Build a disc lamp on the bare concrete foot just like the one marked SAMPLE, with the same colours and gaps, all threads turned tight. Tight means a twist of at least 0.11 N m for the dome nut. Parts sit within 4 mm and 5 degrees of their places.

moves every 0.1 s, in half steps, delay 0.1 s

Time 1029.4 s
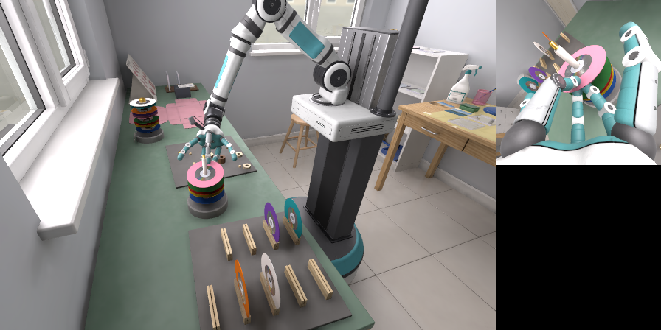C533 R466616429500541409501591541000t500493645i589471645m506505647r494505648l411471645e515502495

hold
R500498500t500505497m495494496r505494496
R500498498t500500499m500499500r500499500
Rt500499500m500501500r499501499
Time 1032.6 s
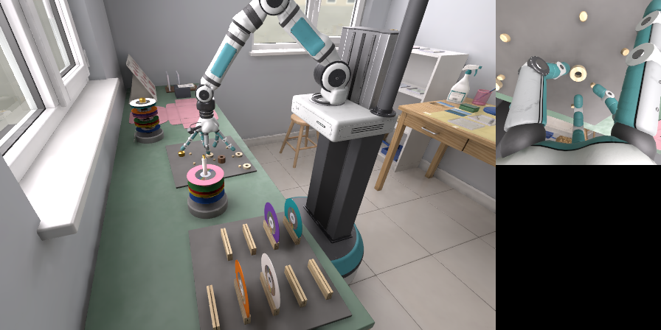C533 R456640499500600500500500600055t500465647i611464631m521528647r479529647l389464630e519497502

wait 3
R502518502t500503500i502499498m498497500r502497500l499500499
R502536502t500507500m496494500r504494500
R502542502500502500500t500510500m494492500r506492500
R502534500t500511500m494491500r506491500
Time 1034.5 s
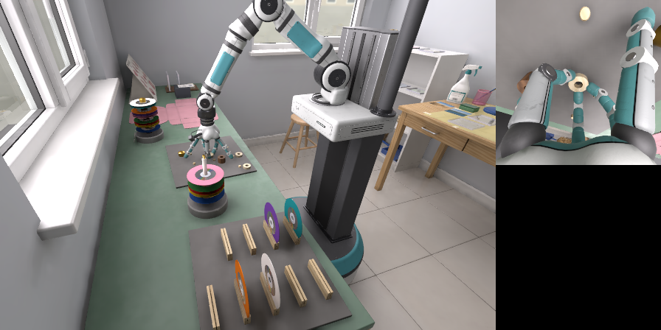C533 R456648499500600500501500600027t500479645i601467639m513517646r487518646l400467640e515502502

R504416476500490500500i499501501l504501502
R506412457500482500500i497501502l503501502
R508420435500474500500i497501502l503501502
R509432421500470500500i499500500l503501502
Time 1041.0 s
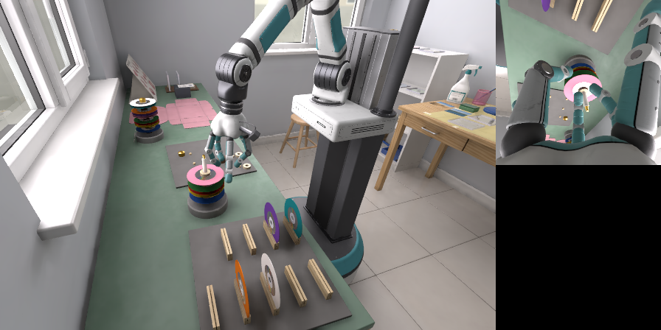C533 R486599402491599494402492520040t500472647i609464632m516523646r484522646l392465633e550484471

R580538449495466512500
R580538449497466512500
R574536453497468510500
R566532458497472510500
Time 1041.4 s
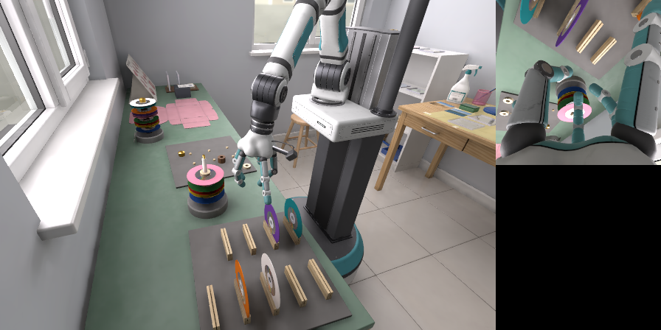C533 R503608390484598489401484495040t500472647i609464632m516523646r484522646l392465633e556484466

R555526465499478508500
R546520472499482506500
R534514481499486506500
R525510488498490504500
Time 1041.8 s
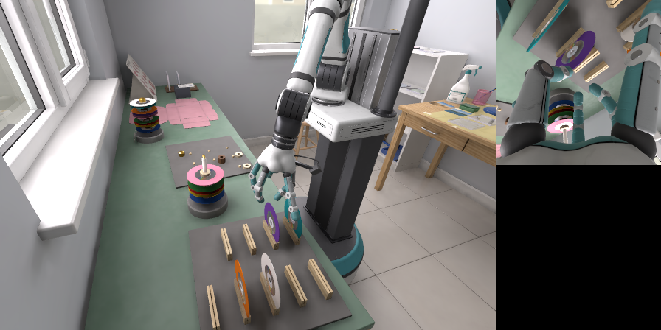C533 R514614382480597485405478480040t500472647i609464632m516523646r484522646l392465633e560486461

R515506493498494502500
hold
hold
R500496502500500500500
hold
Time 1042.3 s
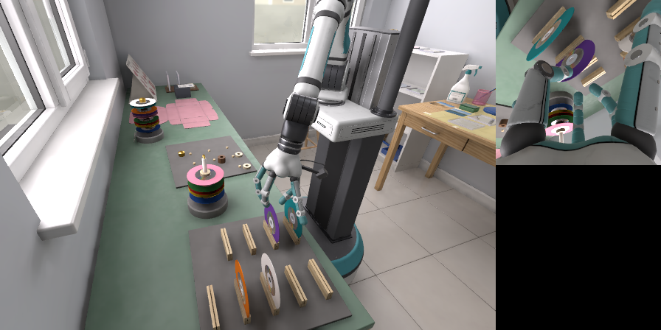C533 R516615380479597484406476477040t500472647i609464632m516523646r484522646l392465633e561486460

hold
R500514504t500504500m498498500r502498500
R500528504t500505500m498496500r502497500
R500534504t500505500m498496500r502497500
R500528504500498500500t500505500m497496500r502496500
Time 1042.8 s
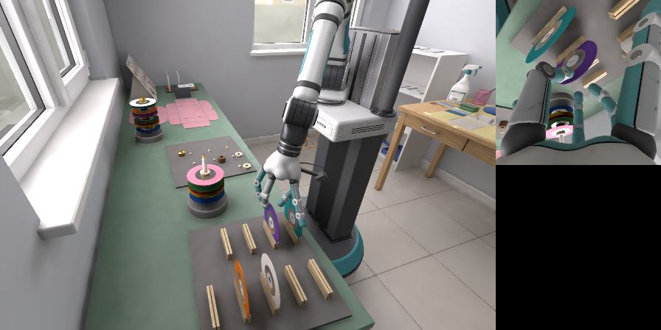C533 R516618380479597484406476477035t500475647i609464632m515521646r485521646l392465633e560487458

R502516504t500505500m497496500r502496500
Rt500505500m497496500r503496500
Rt500505500m497496500r503497500
Rt500505500m497496500r503496500
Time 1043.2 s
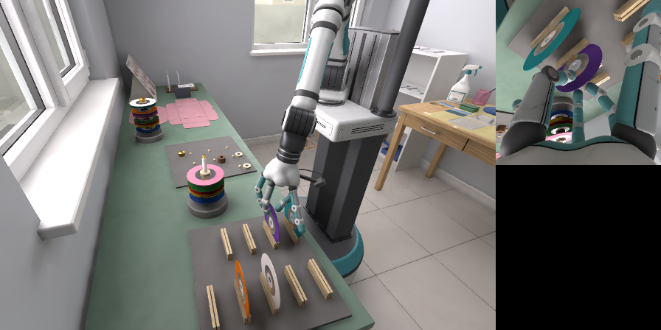C533 R516623381479597484406476476024t500481647i609464632m512516647r487517646l392465633e559489456

R500498502t500505500m497496500r503496500
Rt500506500m497496500r503496500
Rt500506500m497496500r503496500
Rt500506500m497496500r503496500
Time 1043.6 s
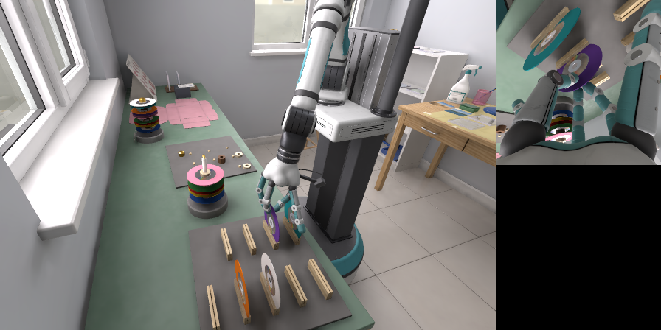C533 R516623381479597484406476476013t500488647i609464632m509512647r491512647l392465633e559489456

Rt500506500m497495500r503496500
Rm496495500r503495500
Rt500501499m497497500r504495500
Rt500505497i503499497m497496497r503497497
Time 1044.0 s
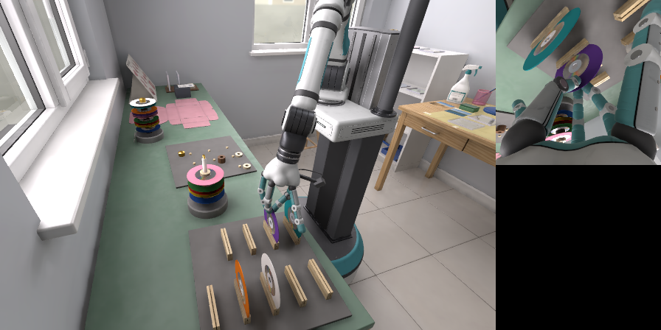C533 R516623381479597484406476476003t500494648i609464632m507509648r493509648l392465633e559489456

Rt500510494i501500499m494493494r505494494l498499498
R500494502t500515491i498501502m492490491r508491491l501500501
R500472502i495502504m491489491r508490492l504501503
R500444502i495502504l505502504
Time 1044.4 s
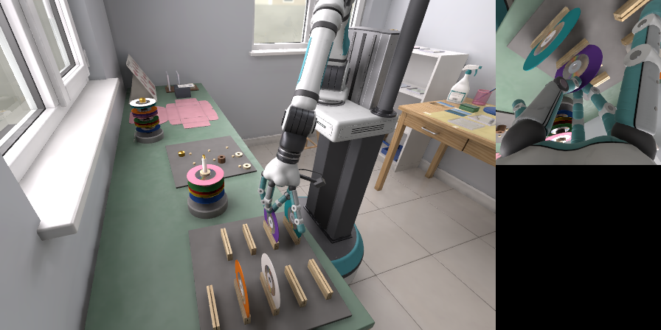C533 R516622381479597484406476476001t500495647i608465634m506508647r493508647l393465634e559489456

R500422504i495501504l505502504
R500410504498502500500i494502504l506502504
R495400507496506498500
R489396511492512497500
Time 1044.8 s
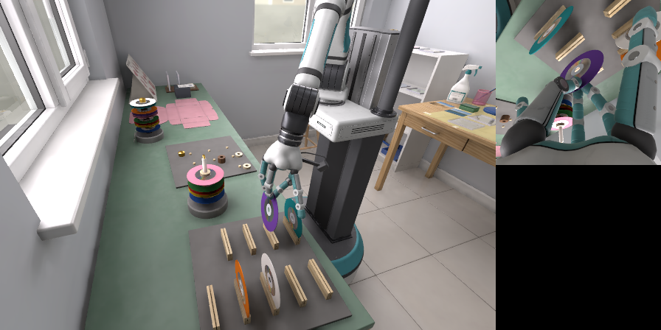C533 R516608381479596484406476476000t500495646i602467639m506508647r494508647l399467639e563483464

R480414520486520495500i496501502m492489492l504501502
R472442527479526494500i496501503l505502503
R468470527477528492500i495501503l505502503
R468488527477528492500i497501501l504502502
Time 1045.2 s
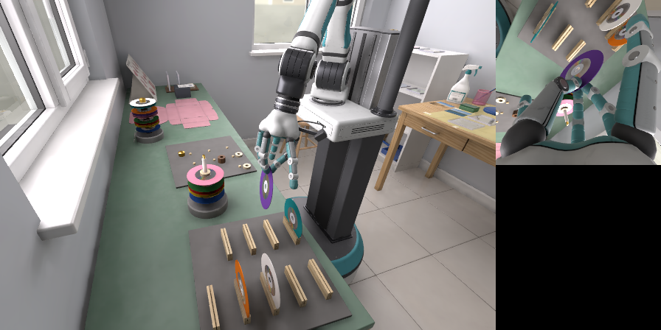C533 R512590384480595476403477492000t500495646i596469642m506507647r494508647l404469642e566477476

R470498529477528490500i501500499
R470500529475528488500i500500499l502501501
R471500531475528488500i497501501l503501501
R473498531475528488500
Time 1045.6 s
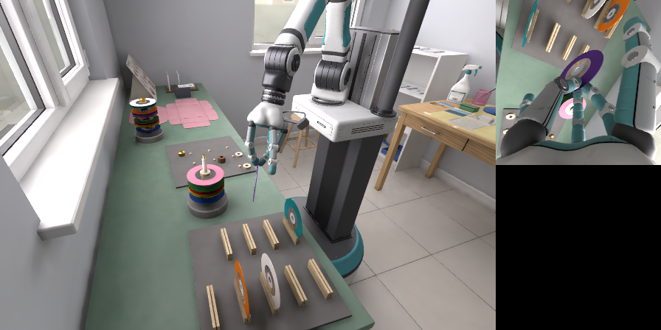C533 R505589389481591464402486516000t500495646i594469643m506507647r494508647l408471644e566475482

R475498532477528486500i496501502r509490492
R475500532477528486500
R475498530476526484500
R477498532476524482500
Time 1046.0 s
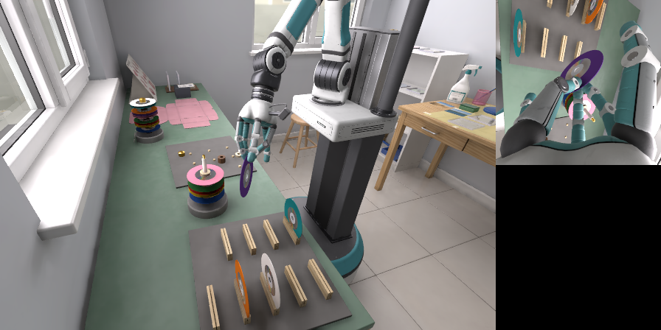C533 R499589395481586452407500537000t500495646i590471645m506507647r494508647l411472645e566474487

R479500532476524482500
R479500532476524482500
R481500534476524480500
R481498534476524478500
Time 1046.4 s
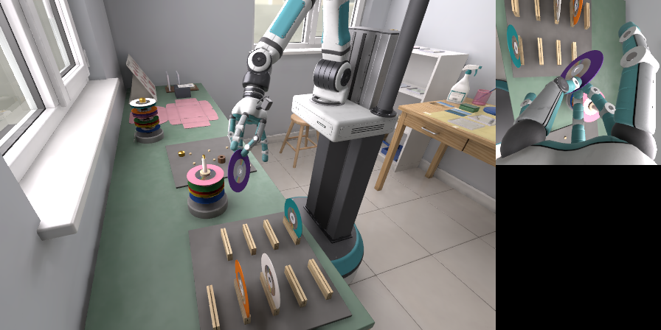C533 R494589401482579441417520552000t500495646i589471645m506507647r494508647l411472645e564474490

R481498534476522478500
R483500534478522478500
R483500534478522476500
R485500535478520476500
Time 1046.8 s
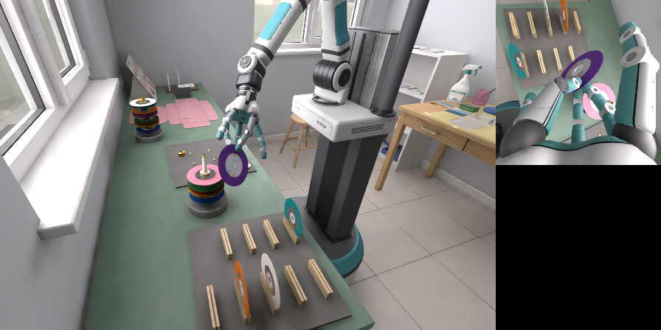C533 R490589408483571431431542559000t500495646i589471645m506507647r494508647l411472645e562474492

R485500535478518476500
R487500535478518474500
R487502537477518472500
R489502539477516472500
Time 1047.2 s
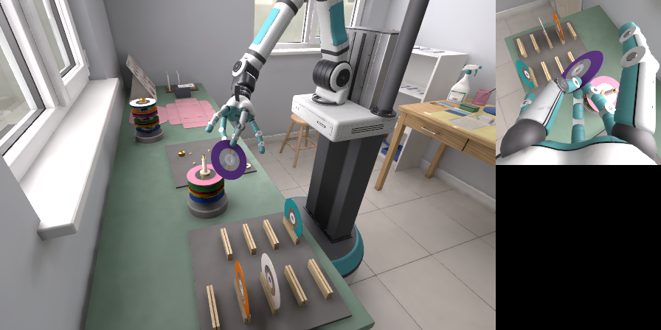C533 R487589414485561422450563559000t500495646i589471645m506507647r494508647l411472645e557475493

R491500539478516474500
R491502537477514472500
R491502537479514472500
R493502539479512472500
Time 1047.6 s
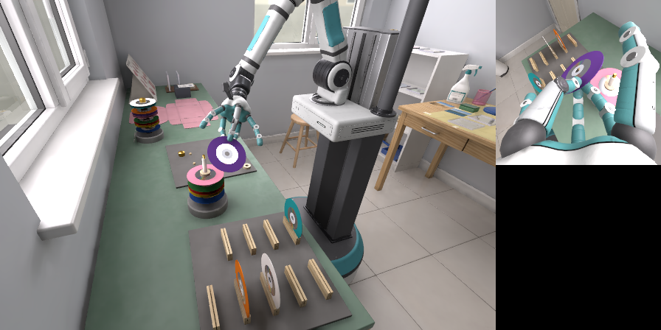C533 R484589422487550415472581552000t500495646i589471645m506507647r494508647l411472645e551476495

R495500537480510474500
R495502531482508476500
R496500524486508479500
R498500520490506483500
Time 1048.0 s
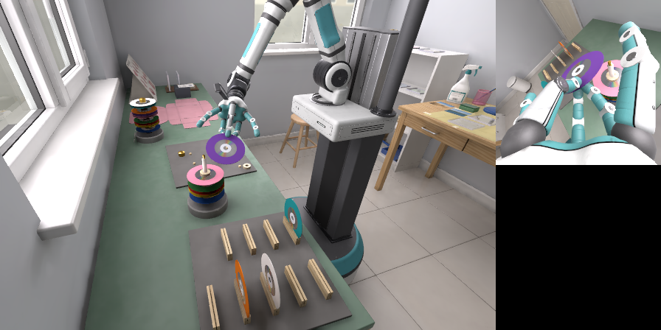C533 R483589429489540409493591541000t500495646i589471645m506507647r494508646l411472645e544479498

R499500516493504489500
R499500510495502492500
R501500506
R502498504498500500500
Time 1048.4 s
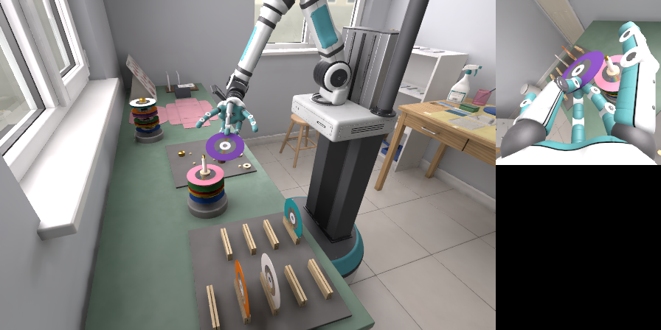C533 R482590432490536407504593536000t500495646i589471645m506507647r494508647l411472645e541480499

hold
hold
Rm491490492r509491493
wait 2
R476502498496500498500
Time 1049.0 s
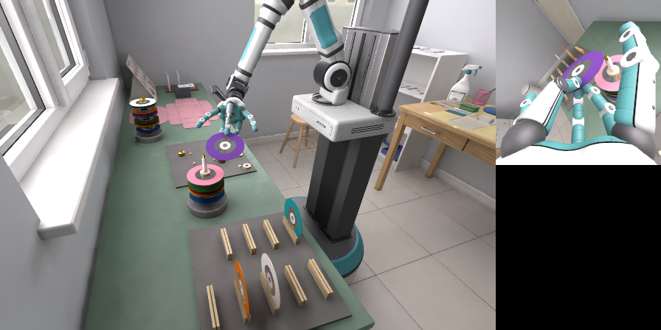C533 R482590432490535407504594535000t500495646i589471645m506507647r494508647l411472645e541481499

R449508495492502499500
R435516492488502497500
R435518490486502497500
R451522492490502499500
